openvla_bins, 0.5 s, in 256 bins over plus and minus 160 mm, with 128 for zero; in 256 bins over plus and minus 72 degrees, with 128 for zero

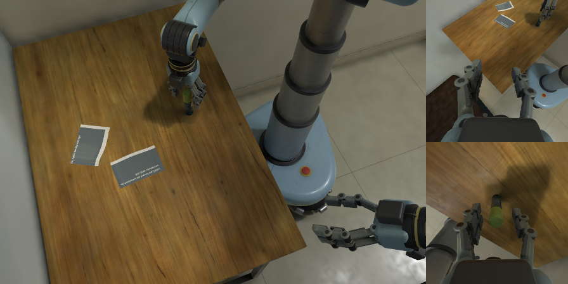R -71 -122 1014, 1 45 89, -91 -36 19, 56. L 206 137 677, -75 3 66, 41 -76 50, 56. Camera 1670, 0 -46 -89

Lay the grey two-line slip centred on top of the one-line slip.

127 117 101 128 128 128 172 128 128 128 128 128 128 136
